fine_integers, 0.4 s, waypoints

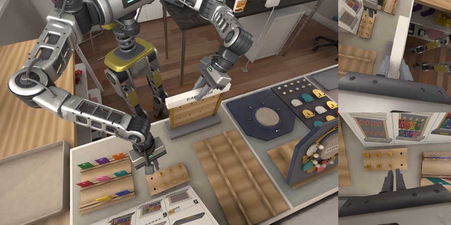R 525 -373 900, 27 -11 -96, -33 -94 2, 8. L 500 -98 1048, -24 -44 -86, -87 49 0, 26. Base. Camera 677 -439 1491, -38 40 -83, 76 65 -3
52539,-37347,89967,30008,-5102,4373,849,49963,-9777,104806,13490,-22947,3718,2560,0,0,0

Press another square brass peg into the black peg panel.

55257,-36962,88880,29759,-7645,3169,925,50044,-9732,104411,13560,-22985,3664,0,28,-14,-2
